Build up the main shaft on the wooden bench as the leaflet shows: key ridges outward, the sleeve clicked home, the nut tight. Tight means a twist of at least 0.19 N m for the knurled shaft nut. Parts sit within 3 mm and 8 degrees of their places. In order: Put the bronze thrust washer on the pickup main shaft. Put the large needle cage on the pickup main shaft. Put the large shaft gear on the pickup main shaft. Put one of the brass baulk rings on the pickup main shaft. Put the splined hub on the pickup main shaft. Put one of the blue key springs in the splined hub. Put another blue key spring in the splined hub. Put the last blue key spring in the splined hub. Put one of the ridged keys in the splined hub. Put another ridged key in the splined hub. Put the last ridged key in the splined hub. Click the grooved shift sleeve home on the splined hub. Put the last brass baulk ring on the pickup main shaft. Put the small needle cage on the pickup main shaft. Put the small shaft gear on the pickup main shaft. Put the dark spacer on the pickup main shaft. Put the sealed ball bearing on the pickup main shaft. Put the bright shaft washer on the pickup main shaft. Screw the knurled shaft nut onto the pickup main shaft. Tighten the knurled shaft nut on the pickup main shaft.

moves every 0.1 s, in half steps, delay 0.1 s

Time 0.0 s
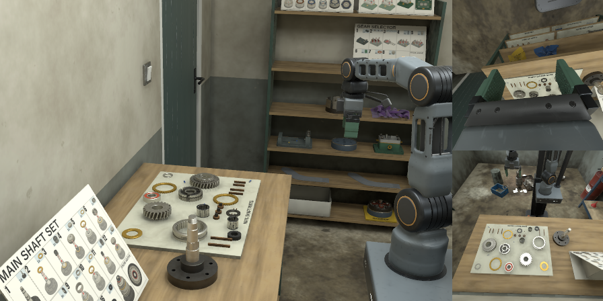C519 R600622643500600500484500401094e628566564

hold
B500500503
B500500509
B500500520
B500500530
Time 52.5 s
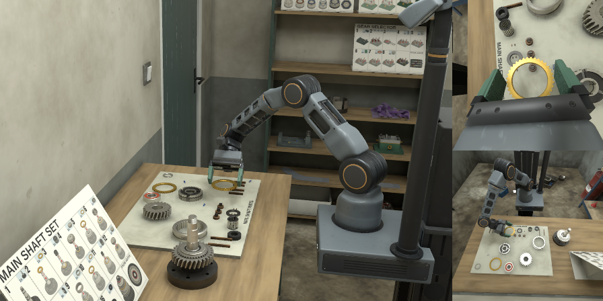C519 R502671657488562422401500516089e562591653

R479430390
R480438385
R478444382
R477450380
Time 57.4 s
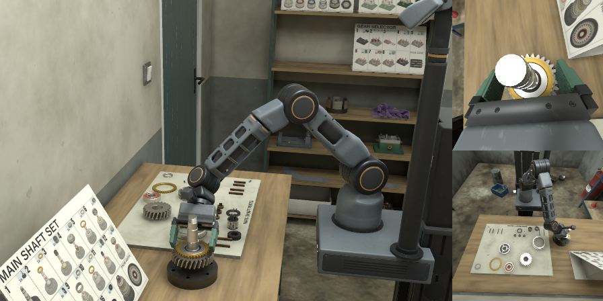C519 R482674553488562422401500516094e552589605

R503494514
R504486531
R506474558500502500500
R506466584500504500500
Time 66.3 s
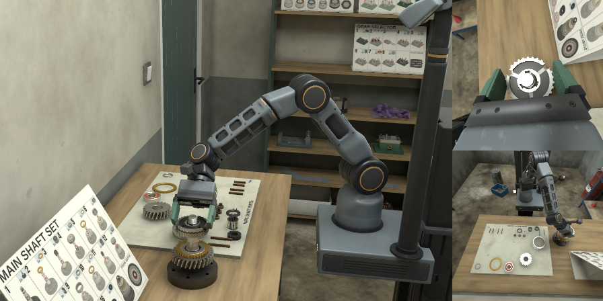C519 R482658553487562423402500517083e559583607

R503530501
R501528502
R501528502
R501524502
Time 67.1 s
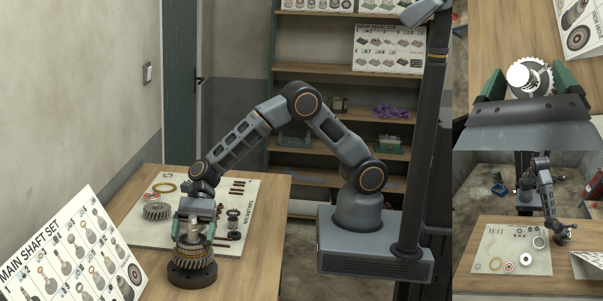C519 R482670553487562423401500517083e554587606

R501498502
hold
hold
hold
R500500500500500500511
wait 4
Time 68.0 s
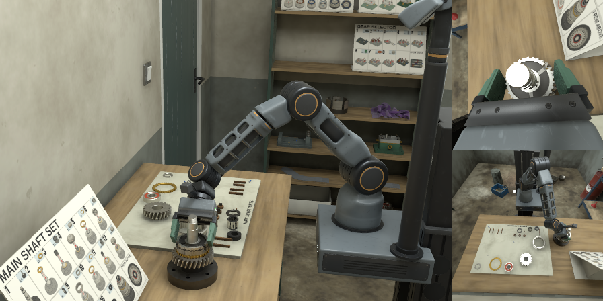C519 R482670553486562423402500517091e554587605

hold
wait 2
R503494514
R506486530
R509474559502500499500
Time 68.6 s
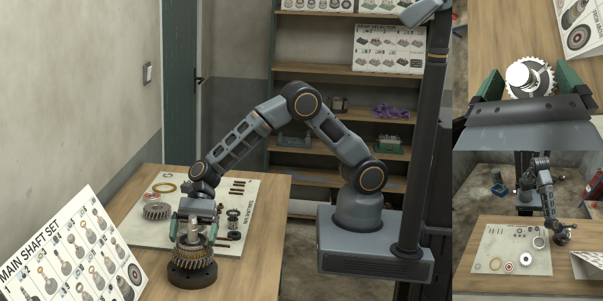C519 R482670553487562423401500517094e554587606

R510468584506500500460
R510470610514502498460
R508478626522504495460
R505490634532504494500
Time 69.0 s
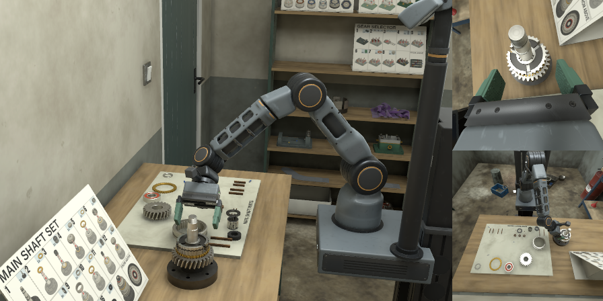C519 R484664570486565426402500518094e559582613

R502498637537504491460
R502502637544504491460
R502506639548504489460
R500510638550506491460
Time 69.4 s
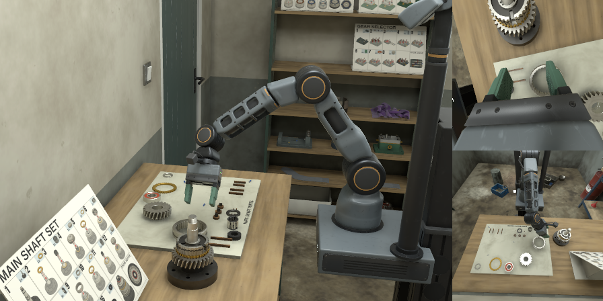C519 R485663598488582444402500521057e563579620

R499516641549506489462
R498520639548506489500
R498524639545504488500
R499530636539504491500
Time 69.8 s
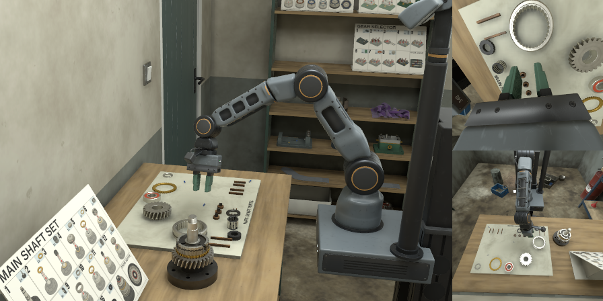C519 R486666626494597475403500525021e563579625

R499540632533504491500
R499552615524502495500
R498558591514502497500
R498550555
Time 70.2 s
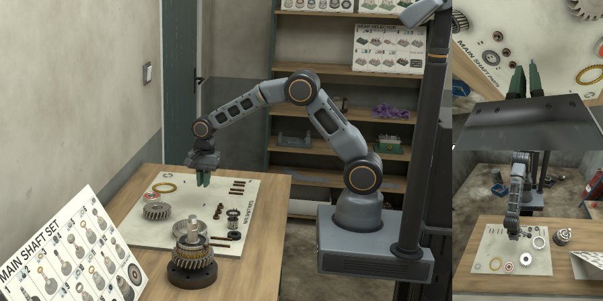C519 R486673652500600497404501527010e557585632

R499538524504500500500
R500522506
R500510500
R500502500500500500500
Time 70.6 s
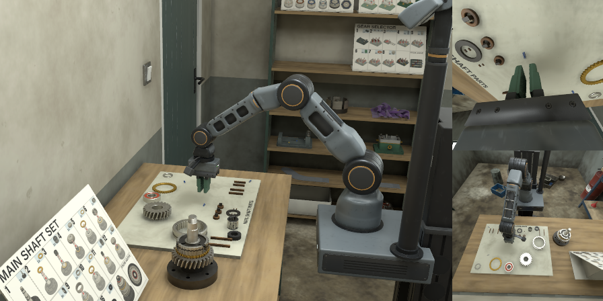C519 R486682660500600500404500528010e554589636

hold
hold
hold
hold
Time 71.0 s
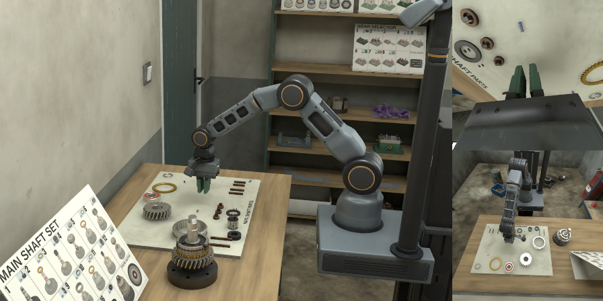C519 R486682660500600500404500528010e554589636

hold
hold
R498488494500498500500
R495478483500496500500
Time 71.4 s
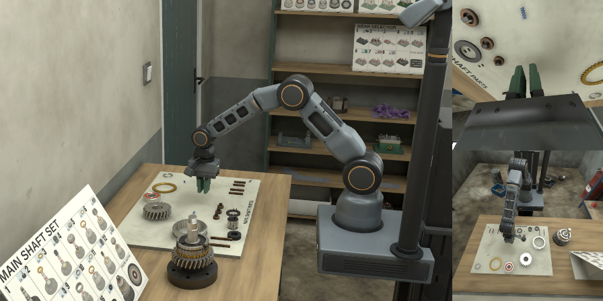C519 R486682659500600500404500528010e554589636

R486482456500488500500
R482498434500480500500
R482512440500482500500
R490518465
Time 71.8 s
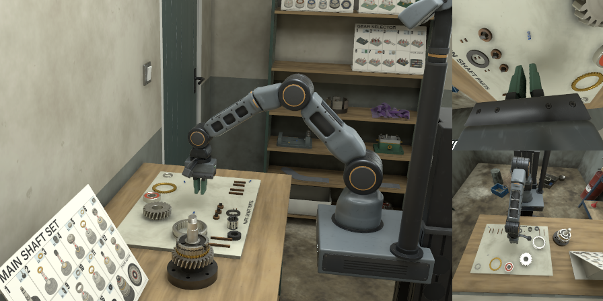C519 R483680650500600500402500518010e554588632

R497514488
R500508496
hold
hold
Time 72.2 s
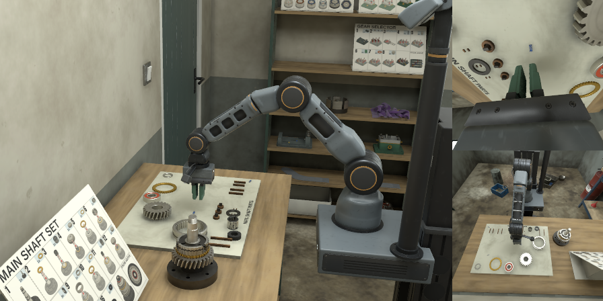C519 R482682647500600500401500516010e552589630

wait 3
R494512491
R490526480
R483542464
R479548454
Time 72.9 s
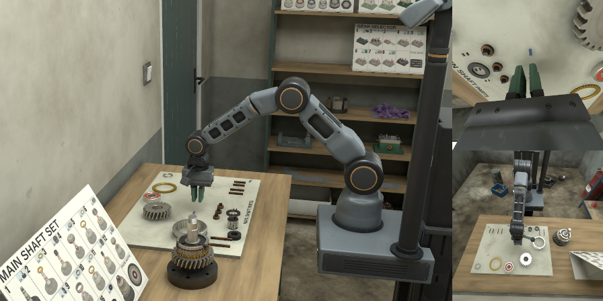C519 R481685645500600500401500516010e551590629

R484546466
R492534486
R500518500
R501508502
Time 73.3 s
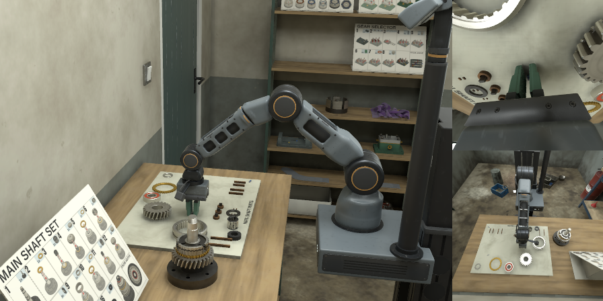C519 R478693638500600500401500516010e546595627

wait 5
R500504500500500500490
hold
hold
hold
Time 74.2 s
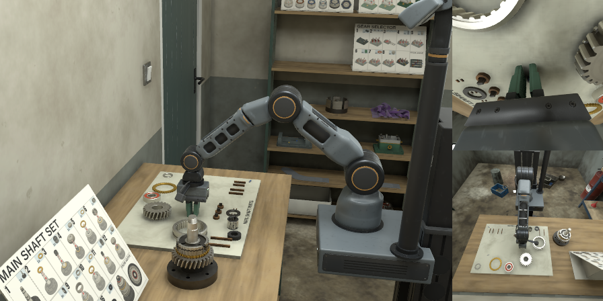C519 R478694639500600500401500516010e546596627

hold
hold
R498496501
R498482501
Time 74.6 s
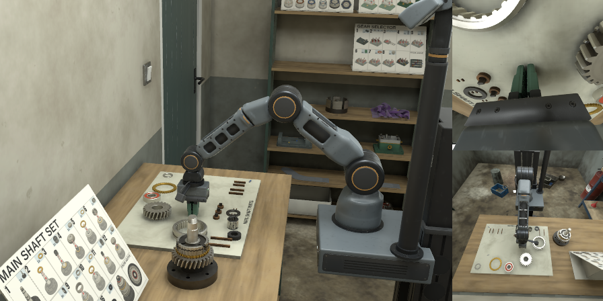C519 R478694639500600500401500516005e546596627

R501454493500498500500
R506424483500496500500
R510406459500490500500
R513402436499482498500
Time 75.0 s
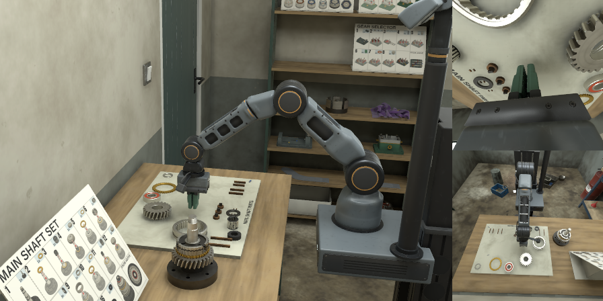C519 R479683636500600500401500514005e549591626

R518408415499474498500
R520420401499466498500
R524430393500460500500
R525438386500456500500
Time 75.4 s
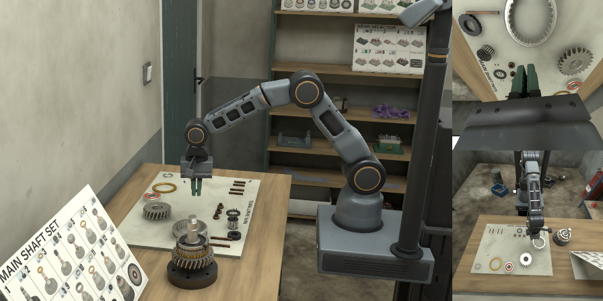C519 R482665618500600500400500494005e558582619

R526446382497452499500
R525454380497450499500
R524460378499450498500
R523466376500450500500
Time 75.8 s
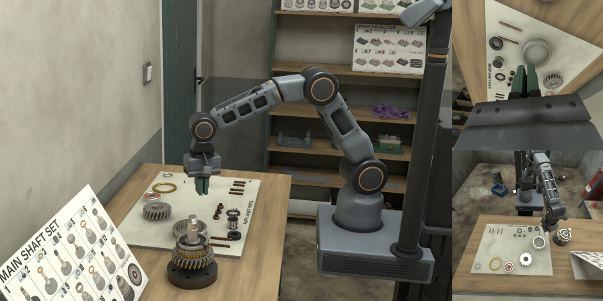C519 R487654594500600500408500460005e565578610

R524474374498454501500
R524482372497458499500
R522496373499462498500
R517510372500468500500
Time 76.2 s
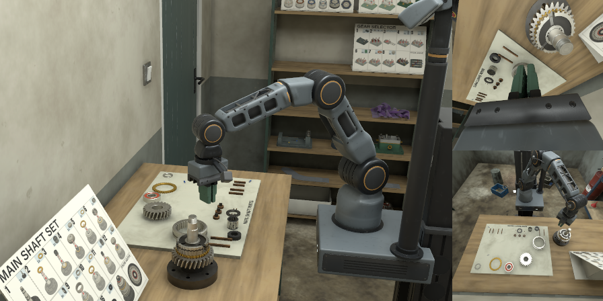C519 R492649568501600500426500433005e567578601

R510534392498478501500
R499562427498486501500
R488570466
R488554492
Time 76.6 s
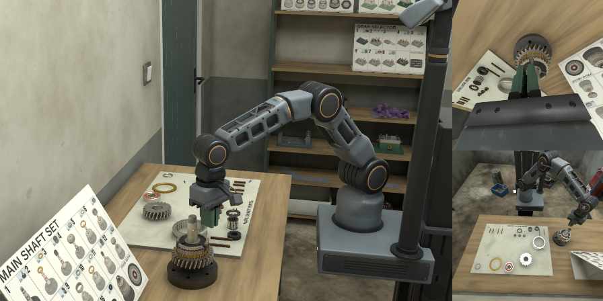C519 R493658548501600500436500423005e563584591

R493530503
R495512504500498500500
R497506503
R499502503500500500500
